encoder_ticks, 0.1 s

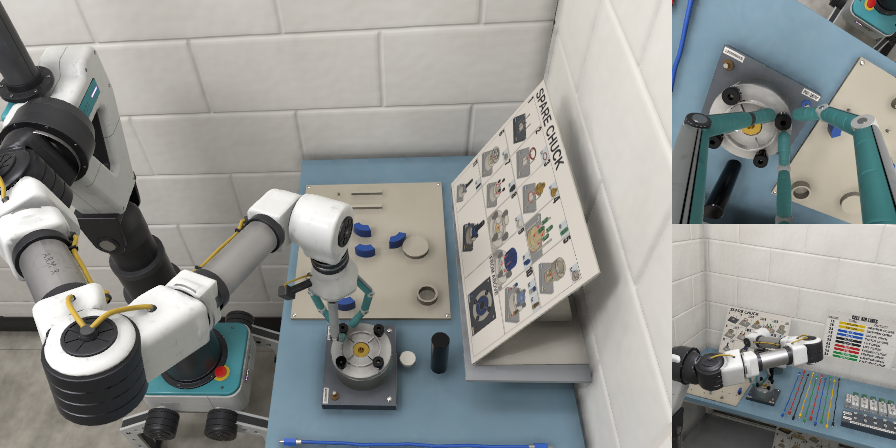R joints 106 57 -117 126 88 -74 -20, 482 -238 87, 1 0 -100, 5 100 0, 24, tips 0 -18 199, 15 9 199, -16 10 199. Torso joints 409. Base. Camera 591 -821 1073, -10 64 -76, 99 5 -9
3252,2700,722,3483,3045,1207,1826,24,0,-18,199,15,9,199,-16,10,199,409,0,0,2048

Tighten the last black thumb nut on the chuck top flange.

3257,2697,717,3481,3048,1208,1387,23,0,-18,199,16,9,199,-16,9,199,409,0,0,2048
